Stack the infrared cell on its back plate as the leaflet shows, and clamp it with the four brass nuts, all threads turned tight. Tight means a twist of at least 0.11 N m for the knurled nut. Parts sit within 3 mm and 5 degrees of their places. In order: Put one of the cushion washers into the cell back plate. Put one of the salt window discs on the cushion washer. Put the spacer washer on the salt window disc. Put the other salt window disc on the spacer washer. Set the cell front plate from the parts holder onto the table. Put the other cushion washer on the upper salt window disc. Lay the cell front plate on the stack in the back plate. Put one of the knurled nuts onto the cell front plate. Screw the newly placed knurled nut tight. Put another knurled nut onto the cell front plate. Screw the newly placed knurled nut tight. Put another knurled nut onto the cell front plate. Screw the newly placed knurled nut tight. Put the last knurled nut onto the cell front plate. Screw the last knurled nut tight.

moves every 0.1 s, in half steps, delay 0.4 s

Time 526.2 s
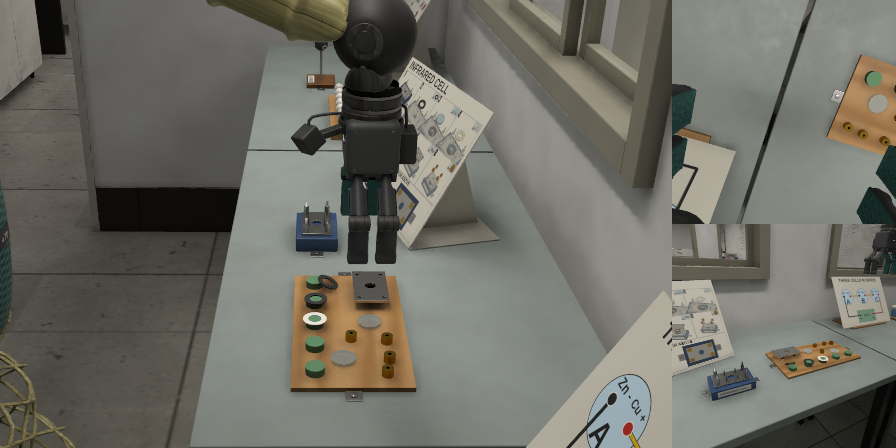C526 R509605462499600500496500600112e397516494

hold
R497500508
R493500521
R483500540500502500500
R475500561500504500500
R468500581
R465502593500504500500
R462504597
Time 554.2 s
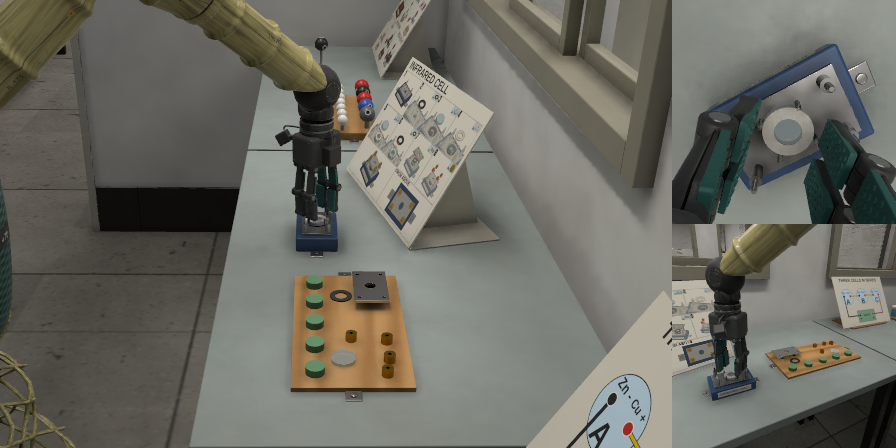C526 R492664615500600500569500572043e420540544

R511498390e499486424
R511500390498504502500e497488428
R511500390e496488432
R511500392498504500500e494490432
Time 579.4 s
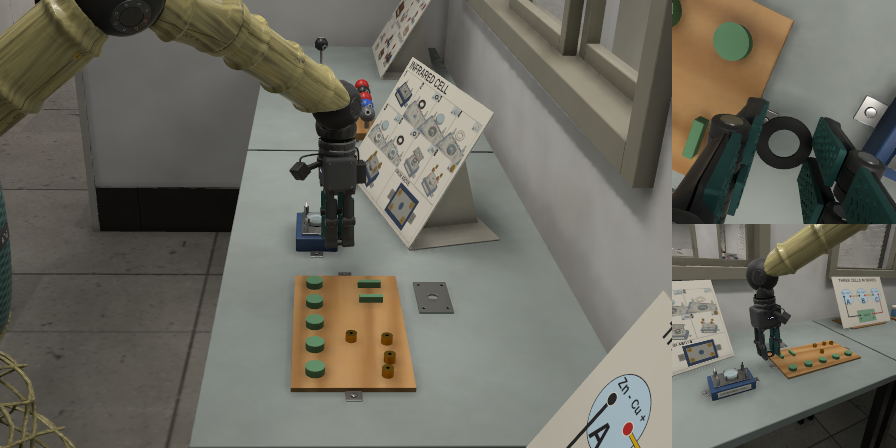C526 R501663586502600490481510598034e433546512

R482504563506458503500e520528512
R484508548506460503500e523532503
R490510533504468503500e520528498
R496508519504476503500
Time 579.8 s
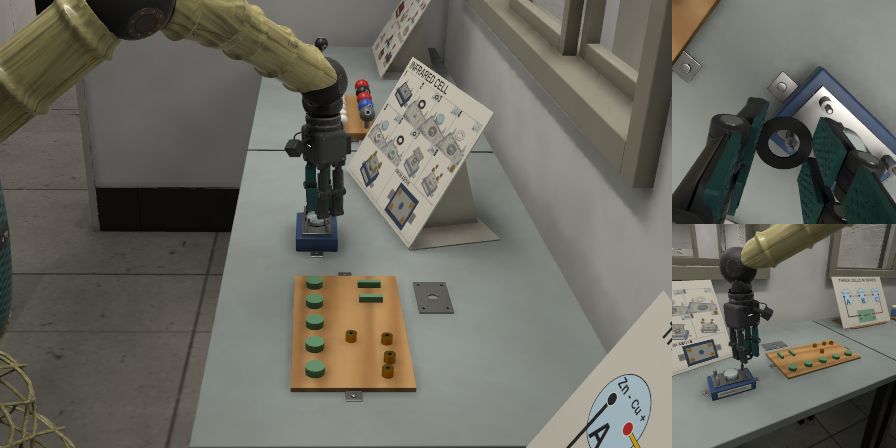C526 R495659606502600495452505587034e434548517

R497506508
hold
hold
hold
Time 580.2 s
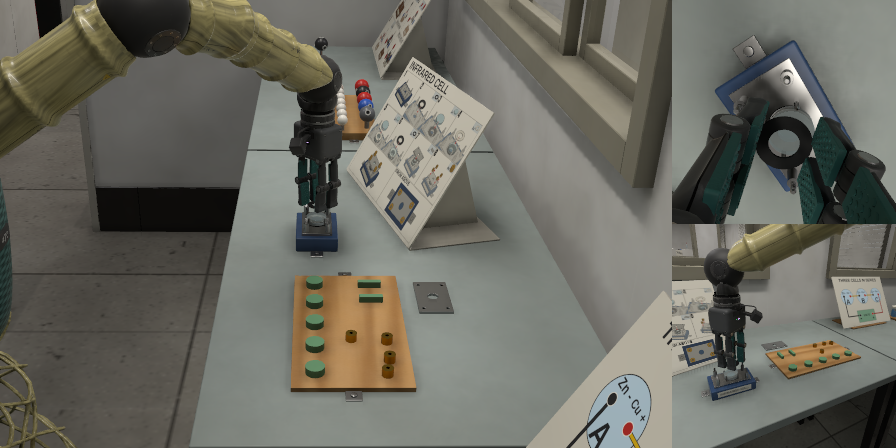C526 R492660616500600499430501571034e438554520

R500508502500498500500
R500516502
R498518502
R498516500
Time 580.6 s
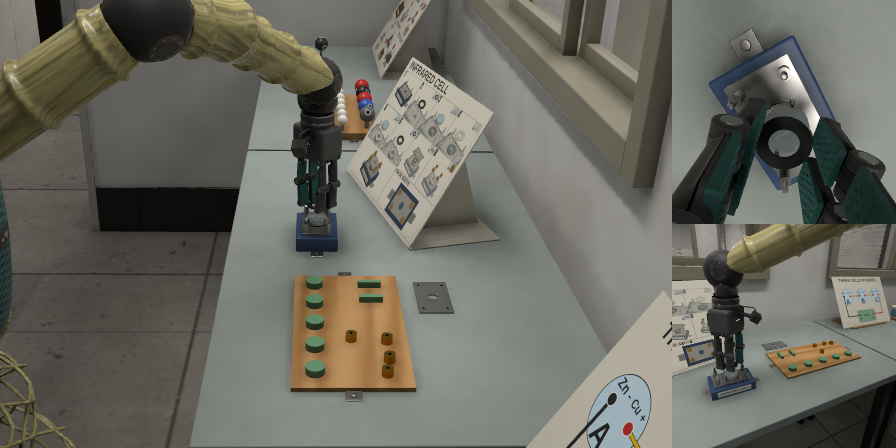C526 R492661616500600500428500569034e440556519

R500514500
R500512500
R500508500
R500504500
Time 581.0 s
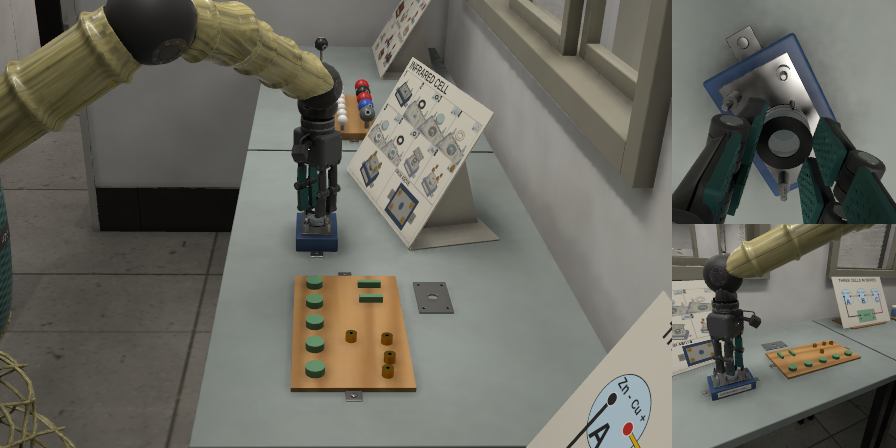C526 R492663617499600500427500569034e440557520

hold
hold
R500502500500500500510
hold
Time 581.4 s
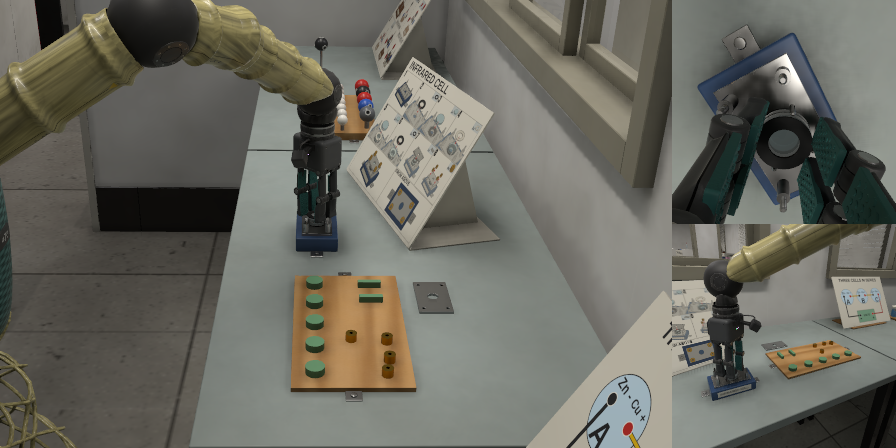C526 R492666617499600500427500569034e441558520

hold
hold
R500498500
hold
hold
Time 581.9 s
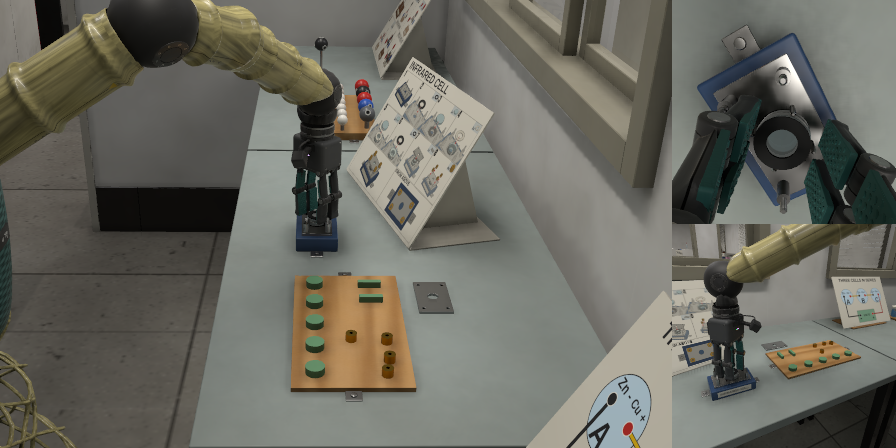C526 R492666617499600500427500569044e441558521

R500486500
R503474496
R517470478500494500500
R537478457500488500525e507506461
R555488437500482500500e516518448
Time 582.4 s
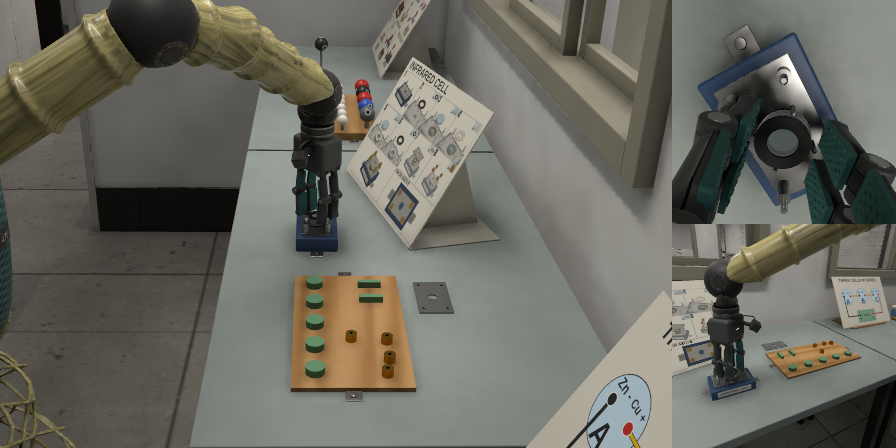C526 R492666617500600500427500569044e441558520

R565496425500478500500e519526441
R569498423500474500500e519528443
R569500423500474500500e518528447
R567502423498474498500e516530450
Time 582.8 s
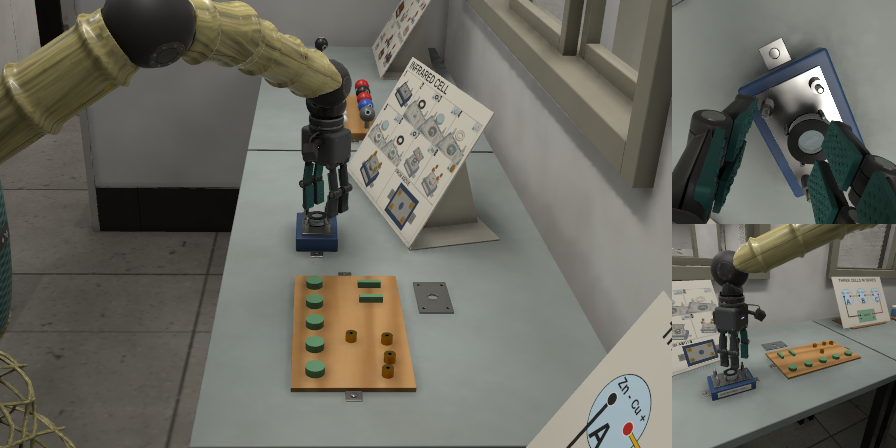C526 R498661610500600500423500564058e441557516

R567502421498474498500
R567504423500474498500
R569504423500474500500
R565508423498476500500e514538464
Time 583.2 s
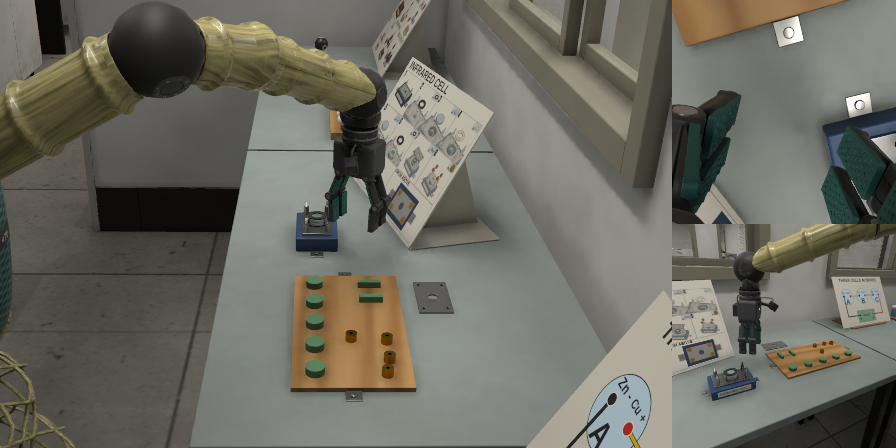C526 R513660594499600501413499548069e445563504

R566510427498476498500
R556512435500474498500
R550512446500474498500
R539514457500474498500
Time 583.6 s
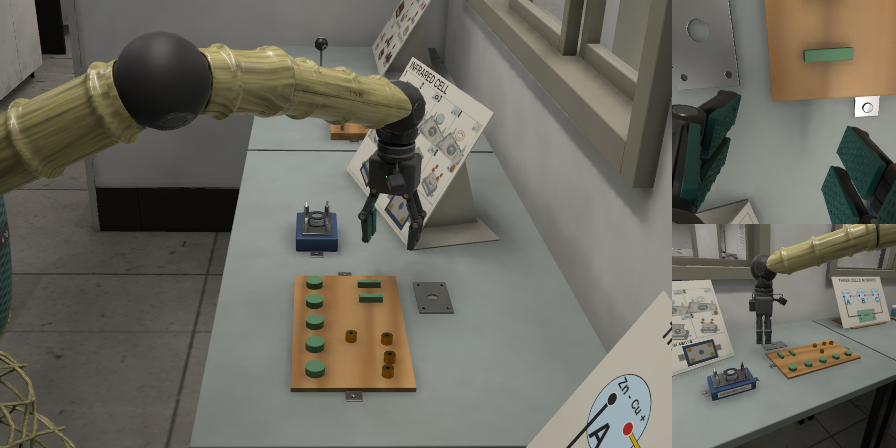C526 R528661577499600500405499530069e448570494

R530516466500476500500
R517516478498480500500
R509514489498486498500
R504506498500492498500
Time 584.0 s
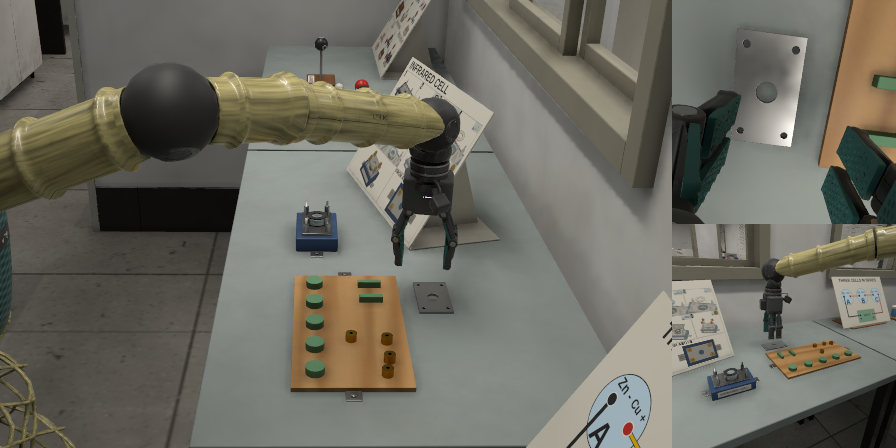C526 R540664564500600500401500512069e451577488

hold
R500500502
Re501506496
hold
